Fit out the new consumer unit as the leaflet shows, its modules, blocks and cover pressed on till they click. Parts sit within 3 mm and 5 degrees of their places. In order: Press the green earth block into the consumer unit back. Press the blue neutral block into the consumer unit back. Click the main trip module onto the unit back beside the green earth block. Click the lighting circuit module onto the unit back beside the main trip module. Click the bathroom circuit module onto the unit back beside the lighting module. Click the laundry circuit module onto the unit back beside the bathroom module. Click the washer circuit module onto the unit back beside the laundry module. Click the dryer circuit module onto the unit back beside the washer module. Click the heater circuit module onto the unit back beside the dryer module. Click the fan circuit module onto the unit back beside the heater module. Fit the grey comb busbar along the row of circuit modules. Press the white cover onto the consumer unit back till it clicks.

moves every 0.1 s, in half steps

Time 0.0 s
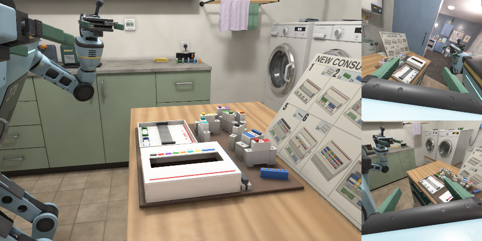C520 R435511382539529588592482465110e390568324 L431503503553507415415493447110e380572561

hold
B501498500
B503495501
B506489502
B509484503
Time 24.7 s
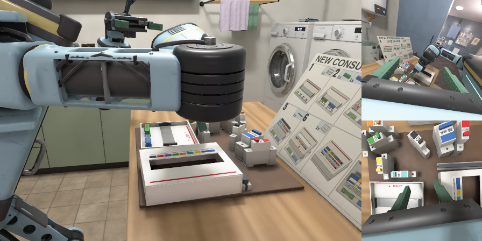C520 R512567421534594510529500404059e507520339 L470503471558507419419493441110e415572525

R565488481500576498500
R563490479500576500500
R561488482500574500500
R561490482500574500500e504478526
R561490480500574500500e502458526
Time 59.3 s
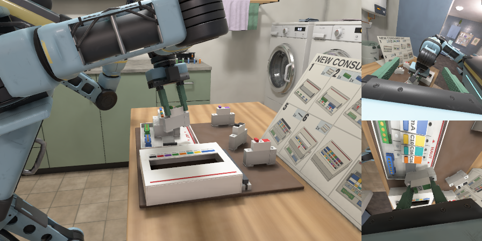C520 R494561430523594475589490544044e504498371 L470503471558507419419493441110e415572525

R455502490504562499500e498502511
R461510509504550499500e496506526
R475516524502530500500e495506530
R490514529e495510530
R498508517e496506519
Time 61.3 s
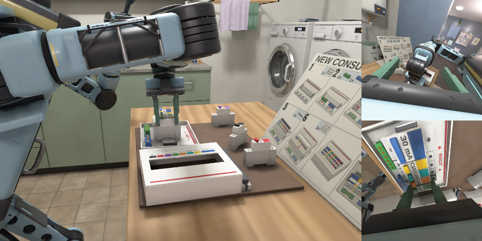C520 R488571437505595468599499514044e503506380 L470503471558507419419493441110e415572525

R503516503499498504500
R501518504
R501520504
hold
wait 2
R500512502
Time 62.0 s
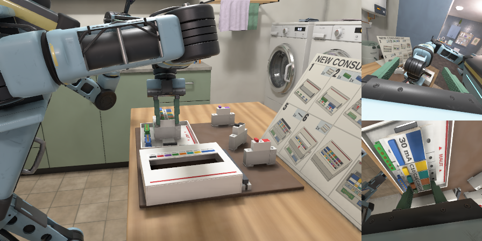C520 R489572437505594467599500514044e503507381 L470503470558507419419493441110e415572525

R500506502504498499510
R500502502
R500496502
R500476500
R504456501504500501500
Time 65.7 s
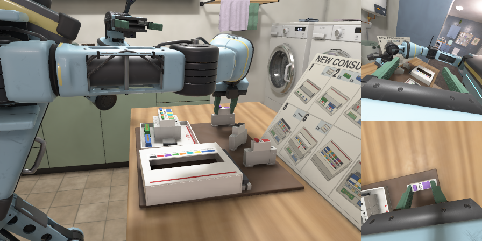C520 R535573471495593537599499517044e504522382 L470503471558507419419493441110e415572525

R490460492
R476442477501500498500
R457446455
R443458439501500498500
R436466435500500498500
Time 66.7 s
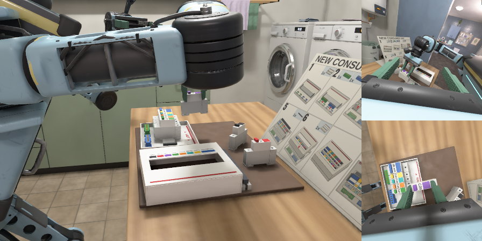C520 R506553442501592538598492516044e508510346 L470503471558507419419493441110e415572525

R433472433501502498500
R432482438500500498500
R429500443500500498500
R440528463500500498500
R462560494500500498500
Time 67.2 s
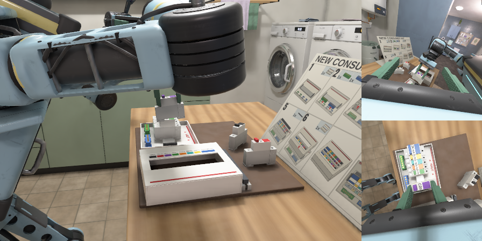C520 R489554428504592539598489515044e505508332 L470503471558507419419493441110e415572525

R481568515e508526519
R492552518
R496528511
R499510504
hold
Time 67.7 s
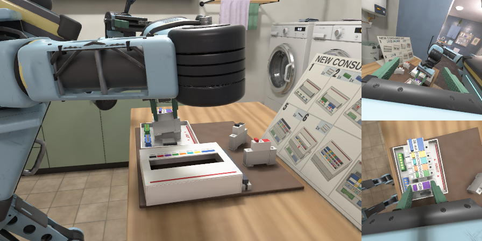C520 R488564431504592539598489515044e507514336 L470503471558507419419493441110e415572525

R500500500
hold
R499506502
R498518509
R499524513502502500500
R500522510
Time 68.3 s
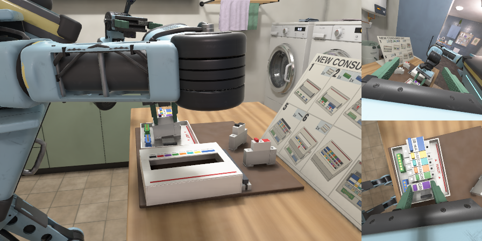C520 R487568433505592539598489514044e507516338 L470503471558507419419493441110e415572525

R501518504500500500500
R500512502
R500506502
R505502503500500502500
R507502503498500509500
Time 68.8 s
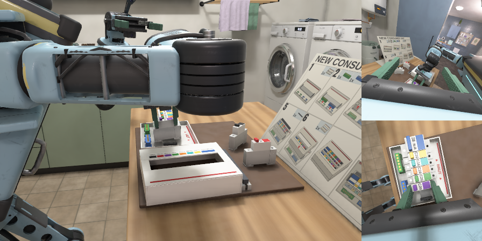C520 R488570434503592539599491515044e507518338 L470503471558507419419493441110e415572525

R509504504498500517500
R509508504497500515500
R505512503497500507500
R500518502
R500522502
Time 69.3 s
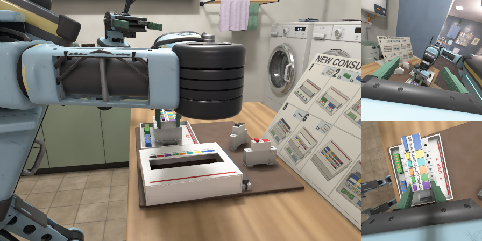C520 R489571434495593537599499514044e507519338 L470503471558507419419493441110e415572525

R500522502
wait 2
R500510502
R500504500500500500510
R500500500
R500496500e500490500
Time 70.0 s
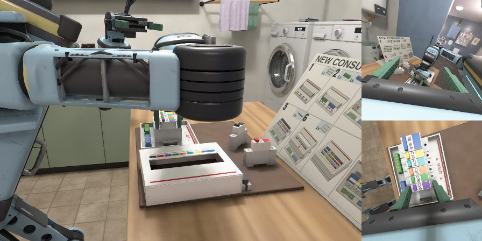C520 R489572434495593537599499514054e507519338 L470503471558507419419493441110e415572525

R500476500
R503456497
R520436489
R540430476498498500500
R565454462
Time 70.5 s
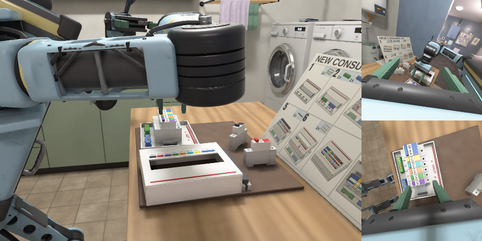C520 R494559432495593537599499515054e506513335 L470503471558507419419493441110e415572525

R581486452500498500506
R589506449500498500500e485506454
R591512448498498499500
R591514450
R591516450
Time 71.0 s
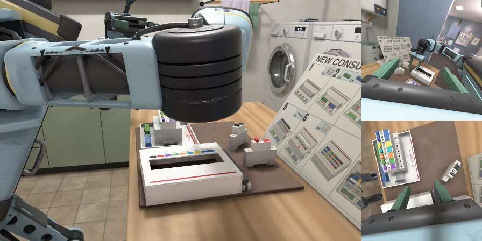C520 R518559418495593536599499516060e503515324 L470503471558507419419493441110e415572525

R591516448498498500500
R589516449
R587514451
R583514452498500499500
R564512465
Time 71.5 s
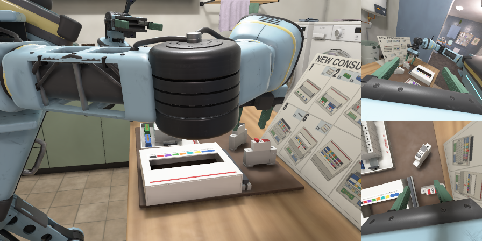C520 R542563404494594534598500518060e502518322 L470503471558507419419493441110e415572525

R542508478e501496504
R520504489
hold
R500500500
hold
R500502500
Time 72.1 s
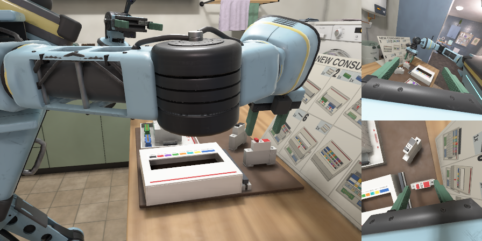C520 R548564401494594534598499518060e502517322 L470503471558507419419493441110e415572525

R500514498
R501526496
R501530496
R501530498
R500528498
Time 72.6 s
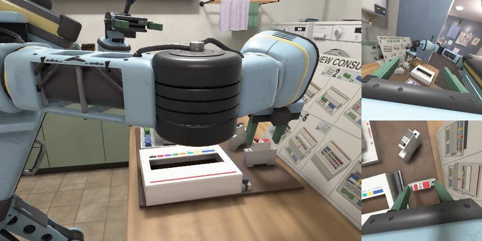C520 R548571400495594534598499518060e502520322 L470503471558507419419493441110e415572525

R500522498
R500512500
hold
R500500500
R500500500500500500475
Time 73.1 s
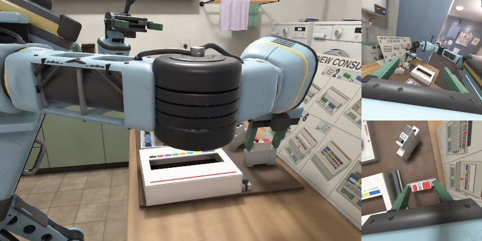C520 R548574400495594534598499518059e502521322 L470503471558507419419493441110e415572525

hold
hold
hold
R500496500
R498476500
R493452504
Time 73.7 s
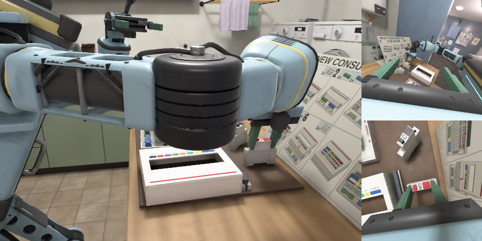C520 R548572400494594534598499518044e502521322 L470503471558507419419493441110e415572525

R474434512500500498500
R452430521
R431448530499500496500
R416474538501500496500e493480487
R409490542501502496500
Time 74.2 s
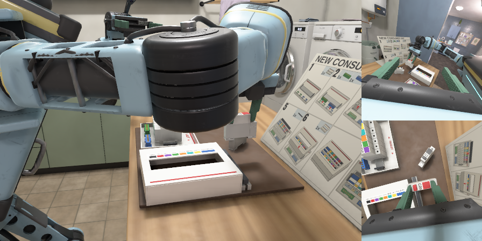C520 R533557407498594534598496517044e501514319 L470503471558507419419493441110e415572525

R411496539
R409500542501500498500
R409498542501500496500
R409498542501502496500
R409500542501502496500
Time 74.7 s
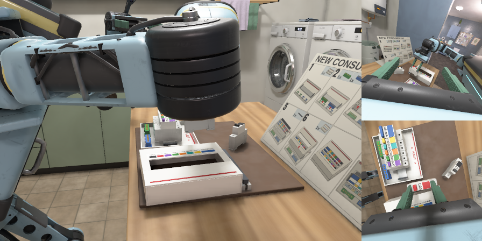C520 R508557418502594534598492516044e502512323 L470503471558507419419493441110e415572525

R411502539501500496500e514486542
R414508538501500498500e515486546
R439528529
R467544516500500500500
R487532505
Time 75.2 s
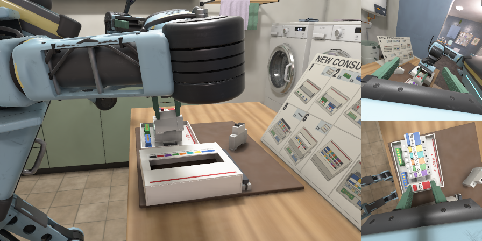C520 R489562427505594535598489515044e506512333 L470503471558507419419493441110e415572525

R496510501
hold
hold
R499512506501502498500
R498524511
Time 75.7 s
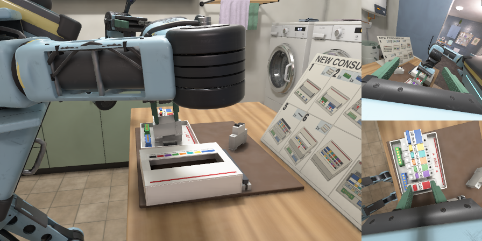C520 R488566428506593536598488514044e506514334 L470503471558507419419493441110e415572525

R498526509
R499522506
R501516504
R502508501
R502504501500500502500
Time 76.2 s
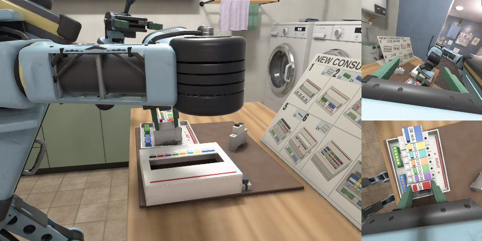C520 R488570429506593536598489514044e507517335 L470503471558507419419493441110e415572525

R505504503501500506500
R509506504499500513500
R509508504498500517500
R507512504498500511500
R503516503499500502500
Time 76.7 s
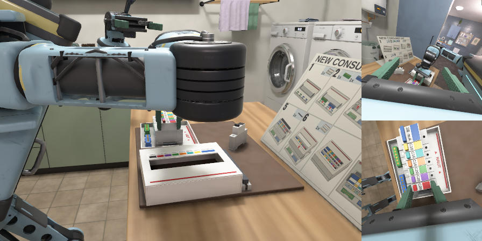C520 R490571429495594534599500515044e506518335 L470503471558507419419493441110e415572525

R501518504
R501520504
R501518504
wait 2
R500510502
R500504502500500500510e500494500
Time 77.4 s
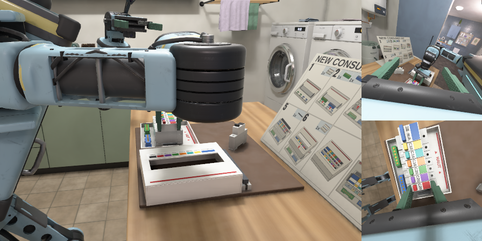C520 R490572430496594533599499515044e507519335 L470503471558507419419493441110e415572525

R500500502
R500494502
R498478500
R502460500500500498500
R518442498495492495500
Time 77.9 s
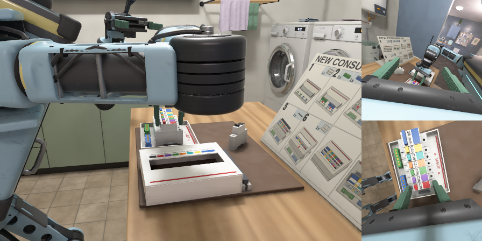C520 R490567430496594533599499515054e507516336 L470503471558507419419493441110e415572525

R538434497486484493500
R567456495477474489500
R587486494470464484506
R597508494467460483500e505480550
R600518495467460481500e504486554
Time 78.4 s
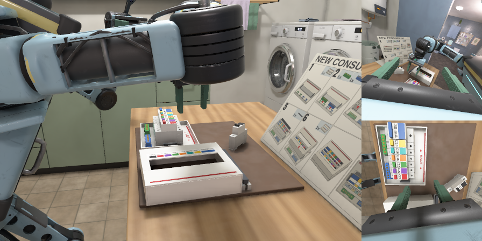C520 R509559429502599511591494542060e507507345 L470503471558507419419493441110e415572525

R600520495469460481500e503490559
R600520495469462481500e501492559
R600520495469462481500e499492558
R591518495471464482500e499496556
R571514496476472485500
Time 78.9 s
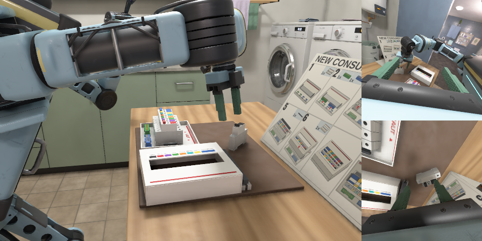C520 R533563427517598487571497571060e507505360 L470503471558507419419493441110e415572525

R547510497485482489500
R525504500494492493500
hold
R500502500
hold
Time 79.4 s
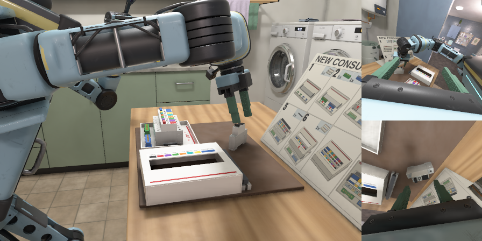C520 R542565427525595481562500578060e507506364 L470503471558507419419493441110e415572525

hold
hold
R500514500
R500526502
R500530502498500500500
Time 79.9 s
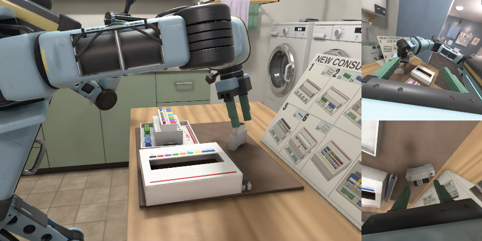C520 R542569427525595480562500578060e507507364 L470503471558507419419493441110e415572525

R500526500
R500524500
R500518500500500500475
R500510500
hold
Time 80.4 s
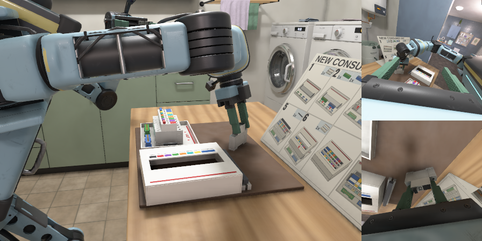C520 R542573427525595480562500578045e508510365 L470503471558507419419493441110e415572525

hold
R498496499
R487472497502504500500
R472446494501512498500
R438448488503526497500
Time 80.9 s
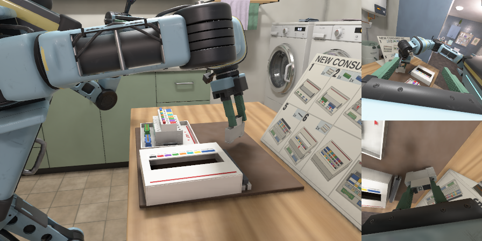C520 R537566426524595479568499574044e507507363 L470503471558507419419493441110e415572525

R408468482505538497500
R395482479505544495500
R393488480505546495500
R393490480505546497500e498486492
R390490478505546497500e499486496
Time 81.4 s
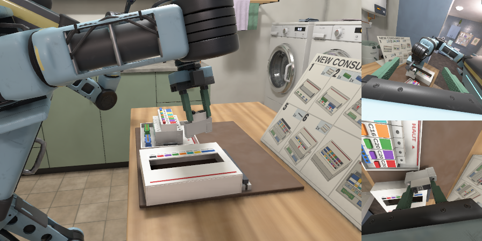C520 R508562421520595476591491540044e507503358 L470503471558507419419493441110e415572525

R391492482505546497500e493470504
R398496487503542497500e491460512
R431508502501528498500
R467520518502514500500
R488518517
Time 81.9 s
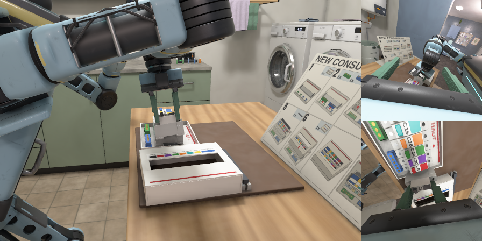C520 R489564421515596474598488514044e506498362 L470503471558507419419493441110e415572525

R497506507
hold
hold
R497510507498500500500
R497520513499498502500
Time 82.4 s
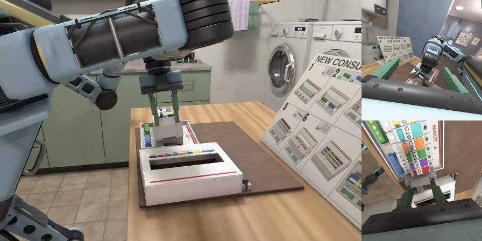C520 R489565422515595474598489514044e506499364 L470503471558507419419493441110e415572525

R498524511499498502500
R499520504498500500500
R498518500498500499500
R500516502496500499500
R503508503496500501500
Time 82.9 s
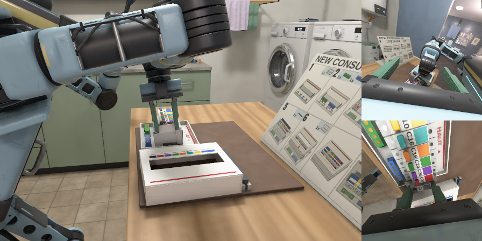C520 R489571423514595471598490515044e506502367 L470503471558507419419493441110e415572525

R507502503497500505500
R509504502497500513500
R511506502498500517500
R507510503496500511500
R503516503
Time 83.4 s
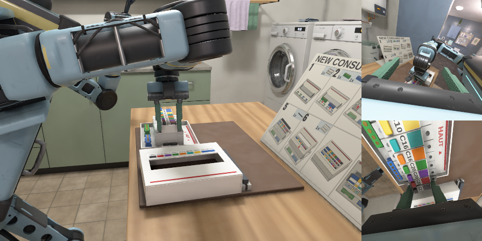C520 R490571424505595468599500515044e507505368 L470503471558507419419493441110e415572525

R500520502
R500522502
hold
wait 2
R500512500
R500506500502498500510
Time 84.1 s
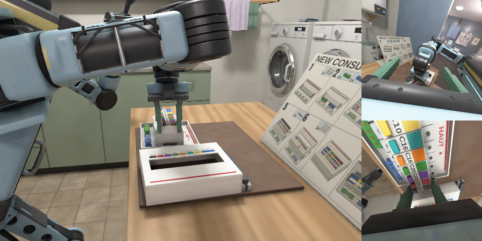C520 R490572424505594467599500515044e507505368 L470503471558507419419493441110e415572525

R500502500
R500496500502500500500
R500476498
R501456498502504500500
R507436496503518497500e492456485
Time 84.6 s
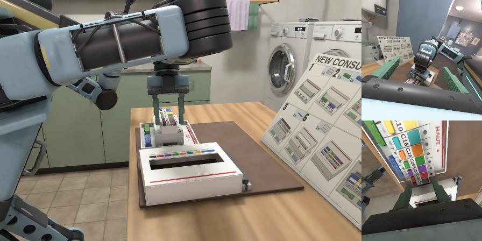C520 R491567423505595469599500514054e506503367 L470503471558507419419493441110e415572525

R513428495503536497500e492454481
R519452492505556497500
R522488489507570494462
R526506490507574494500
R526512490507574494500
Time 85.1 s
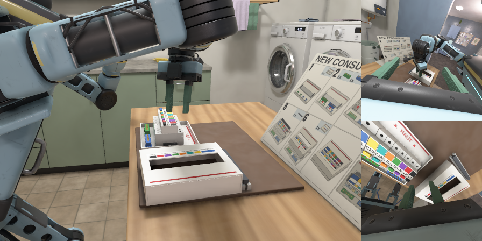C520 R497558421492597476589496454030e506497358 L470503471558507419419493441110e415572525

R526514490507574494500
R529514491509574494500
R529514491509572494500e499504461
R529516491507574494500e498502464
R529514491507574494500e496498464
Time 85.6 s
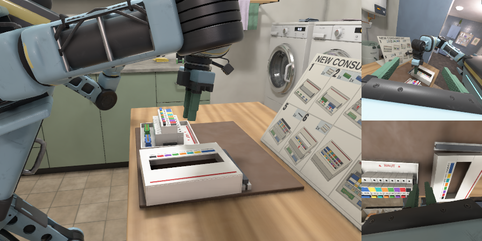C520 R505562418485599492537498407016e506499347 L470503471558507419419493441110e415572525

R531514491504574493500e495500462
R532512488500574492500
R532514486496572493500
R532514486496574491500
R532514486494574491500
